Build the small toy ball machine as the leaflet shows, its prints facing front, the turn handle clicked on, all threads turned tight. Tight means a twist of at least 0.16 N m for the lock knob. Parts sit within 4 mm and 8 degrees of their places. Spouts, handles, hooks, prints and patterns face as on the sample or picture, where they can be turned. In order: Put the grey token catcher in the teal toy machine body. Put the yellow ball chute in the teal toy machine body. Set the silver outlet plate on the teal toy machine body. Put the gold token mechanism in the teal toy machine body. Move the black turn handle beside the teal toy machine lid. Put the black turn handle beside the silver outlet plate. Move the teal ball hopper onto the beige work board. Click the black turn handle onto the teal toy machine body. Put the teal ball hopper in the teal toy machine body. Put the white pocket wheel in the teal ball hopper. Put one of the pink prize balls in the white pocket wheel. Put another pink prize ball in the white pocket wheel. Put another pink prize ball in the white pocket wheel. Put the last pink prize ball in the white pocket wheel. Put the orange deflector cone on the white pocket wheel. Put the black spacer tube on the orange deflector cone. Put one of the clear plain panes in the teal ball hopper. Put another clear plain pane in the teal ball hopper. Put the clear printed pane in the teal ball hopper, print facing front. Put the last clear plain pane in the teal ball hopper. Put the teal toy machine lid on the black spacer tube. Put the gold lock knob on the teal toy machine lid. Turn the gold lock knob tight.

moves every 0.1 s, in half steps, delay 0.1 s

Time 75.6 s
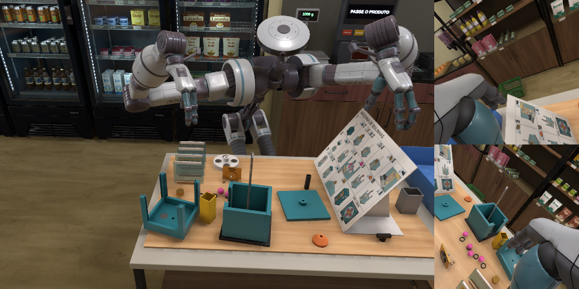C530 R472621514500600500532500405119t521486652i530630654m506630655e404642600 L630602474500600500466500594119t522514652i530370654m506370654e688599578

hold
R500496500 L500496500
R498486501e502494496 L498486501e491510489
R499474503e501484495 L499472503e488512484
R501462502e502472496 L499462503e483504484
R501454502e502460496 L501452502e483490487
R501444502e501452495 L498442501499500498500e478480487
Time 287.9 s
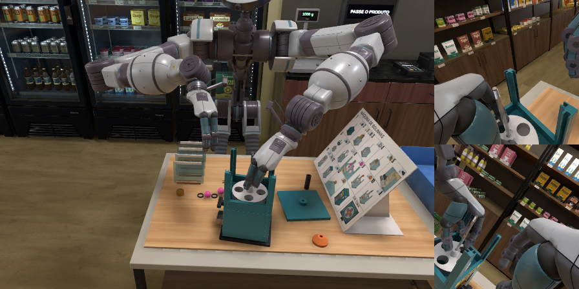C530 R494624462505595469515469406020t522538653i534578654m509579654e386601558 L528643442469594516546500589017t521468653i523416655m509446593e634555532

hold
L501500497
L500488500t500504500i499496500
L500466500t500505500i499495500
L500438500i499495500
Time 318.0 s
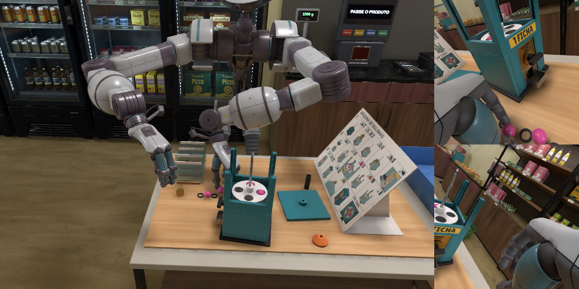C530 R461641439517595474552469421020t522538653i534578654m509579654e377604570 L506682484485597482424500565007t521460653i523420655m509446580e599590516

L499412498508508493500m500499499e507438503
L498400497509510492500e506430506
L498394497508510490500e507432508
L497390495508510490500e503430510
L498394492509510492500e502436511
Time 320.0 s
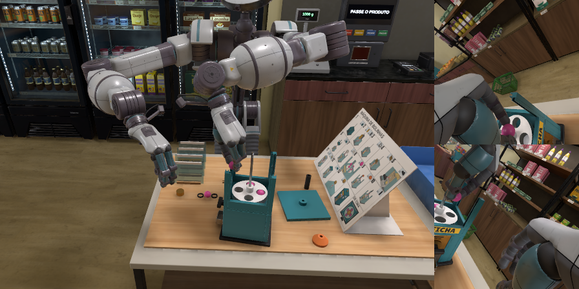C530 R461641439517595474552469421020t522538653i534578654m509579654e377605570 L514631444515598509449500586008t521460653i523420655m509444579e592559519

L510556497501506495500e497520495
L502542499
L498520501501502497500
L500508500
L502500499500500500500
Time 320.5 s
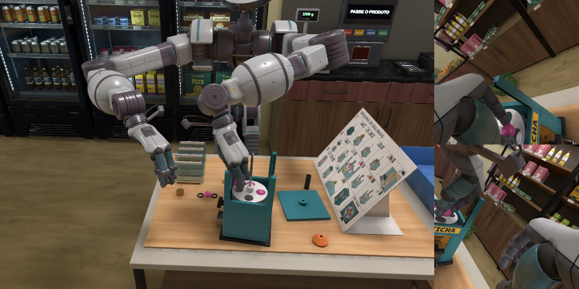C530 R461641439517595474552469421020t522538653i534578654m509579654e377605570 L517645444520597510453501588008t521460653i523420655m509444579e592565517

hold
L501502502
L502506503
L505510504
L505514504
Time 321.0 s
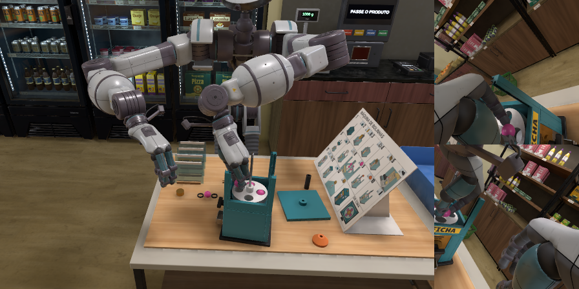C530 R461641439517595474552469421020t522538653i534578654m509579654e377605570 L518645444520597510453501588008t521460653i523420655m509444579e592565517

L503514501
L500512500t502491498
L499510498
hold
L500502500
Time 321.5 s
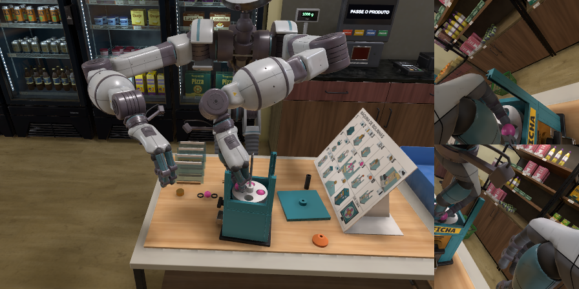C530 R461641439517595474552469421020t522538653i534578654m509579654e377605570 L518648444520597510453501588008t522460653i523420655m509444579e593567517

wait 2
Lt501494498i501507498
Lt500498499i500502499
Lt500501500i500499500
hold
Lt500501500i500499500
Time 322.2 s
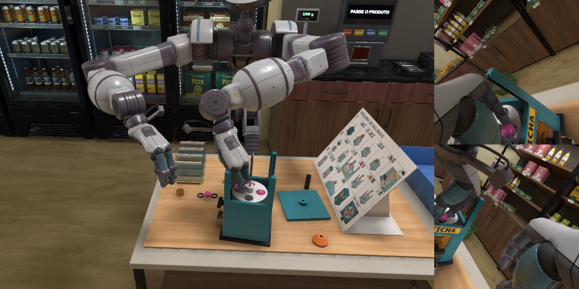C530 R461641439517595474552469421020t522538653i534578654m509579654e377605570 L518648444520597510453501588010t522462653i523419655m509444579e593567517

Li500499500
Lt500503500i499497500
Lt500504500i499496500
Lt500505500m500501503
Li500499500m500501507
Li500501500m500500507
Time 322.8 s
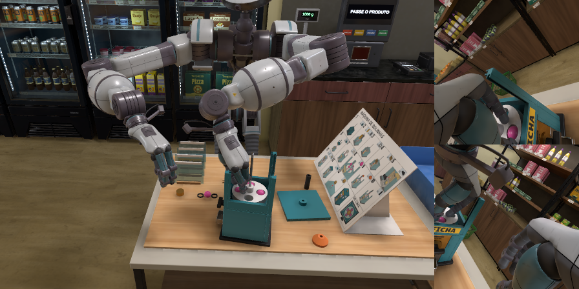C530 R461641439517595474552469421020t522538653i534578654m509579654e377605570 L518648444520597510453501588016t521466653i522415655m509445579e593567517

Li500502500m500500508
L500498500m500499505
L500490500m500500503
L500478500m500500503
L500466500
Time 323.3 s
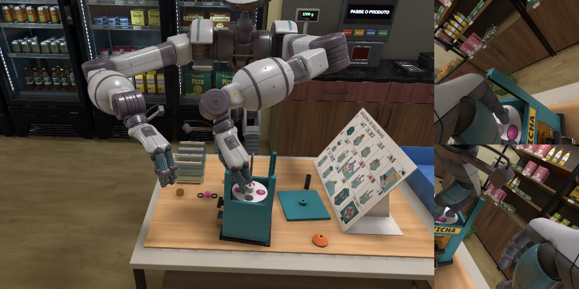C530 R461641439517595474552469421020t522538653i534578654m509579654e377605570 L518648444520597510453501588017t521468653i523416655m509445589e593567517

L500460500e504474507
L500472500m500500502
hold
hold
hold
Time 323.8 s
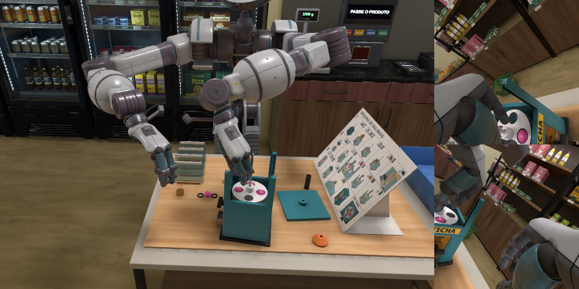C530 R461641440517595474552469421020t522538653i534578654m509579654e378604570 L518641444520597510453501588017t521468653i523416655m509445592e593563518

hold
hold
L501476502t500504500i500497500
L500450500t500506500i499495500
L500428500e505462509
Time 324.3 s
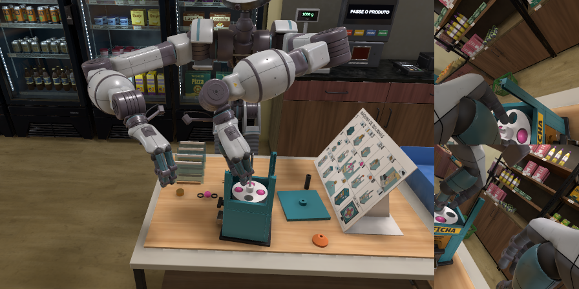C530 R461641439517595474552469421020t522538653i534578654m509579654e378604570 L518640444520597510453501588018t521468653i523416655m509445593e593562518

L493428504498504501500e502460511
L465440512498514504500e498470508
L436470522498524508500i500499500e492488502
L430512538498528508500e500502500
L442560554498528508500e511520495
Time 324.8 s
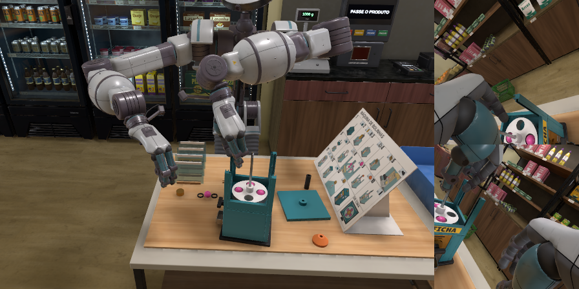C530 R462641439517595474552469421020t522538653i534578654m509579654e377605570 L512624446518598507461501592025t521473653i522411655m509445593e593554520

L459586563497528511500e526532493
L470588565497530511500
L477594570500530512500
L480590568500528512500e539550495
L482592567502528511500e533546496
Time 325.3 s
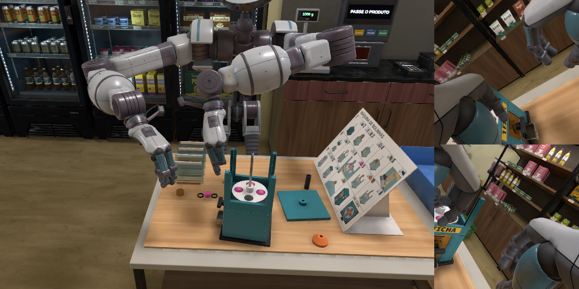C530 R462641439517595474552469421020t522538653i534578654m509579654e377605570 L500644462511599500486501599025t521474653i522410655m509445593e599562519

L482592567502528511500e528550497
L485584563502528511500e529550498
L487580559502526511500e525548499
L491566547502520508500
L493548535501514506500
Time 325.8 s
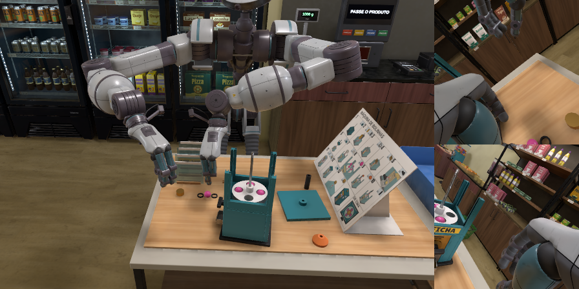C530 R461641439517595474552469421020t522538653i534578654m509579654e377604570 L495666478503600499511501599025t521474653i522410655m509445593e606574518

L495526519500508504500
hold
hold
hold
L499514482
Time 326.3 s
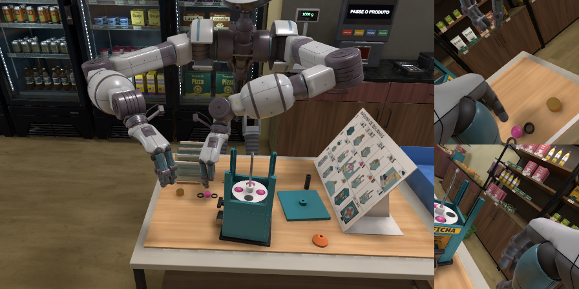C530 R461641439517595474552469421020t522538653i534578654m509579654e377604570 L494673483500600499518501598025t521474653i522410655m509445593e608579518

L496528470
L496546474502500499500e485526495
L498552485e488526496
L500544496
L500530500
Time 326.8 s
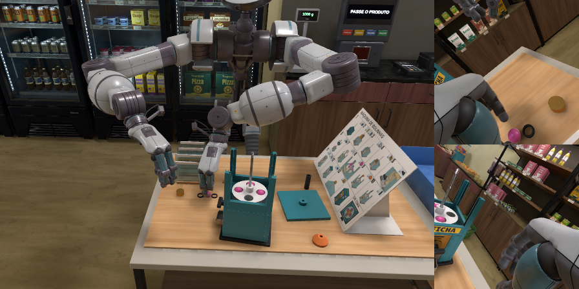C530 R461642439517595474552469421020t522538653i534578654m509579654e377605570 L494682478500600501518499598025t521474653i522410655m509445593e605586517

L499514503
hold
hold
hold
Lt500498500i500503500
Lt500495500i500506500
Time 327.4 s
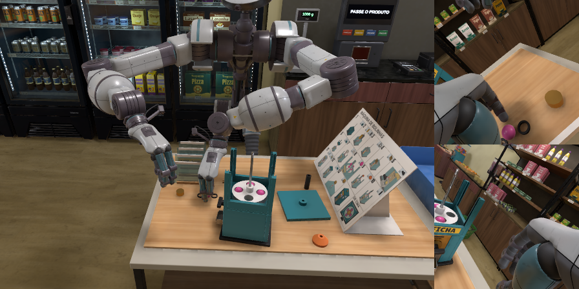C530 R461641439517595474552469421020t522538653i534578654m509579654e377605570 L493685478500600500518500598025t521473653i522411655m509445593e605587517

Lt500495500i501506500
Lt500495500i501506500
Lt500496500i501506500
Lt500496500i501506500
Lt500496500i501506500
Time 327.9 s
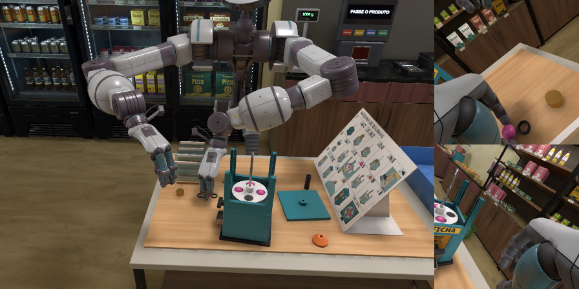C530 R461641439517595474552469421020t522538653i534578654m509579654e377605570 L493685478500600500518500598013t522466653i523420655m509445593e605587517

Lt500496500i501506500
Lt499500500i500501500
Lt500497499i500504498m500500499
Lt501493498i501507497m500500496
Lt501490497i501509497
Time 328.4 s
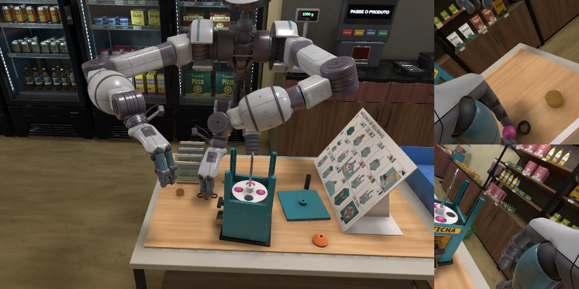C530 R461641439517595474552469421020t522538653i534578654m509579654e377605570 L493685478500600500518500598011t521465653i524423655m509445592e605587517

Lm500500496
Lt501491498m500500496
Lm500500496
Lm500500496
hold
